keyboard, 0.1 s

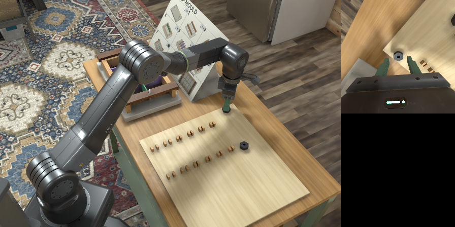R 215 1025 969, 0 100 0, -25 0 -97, 50. Base. Camera 1084, 0 75 67, 100 1 0

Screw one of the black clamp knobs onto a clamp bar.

> f7
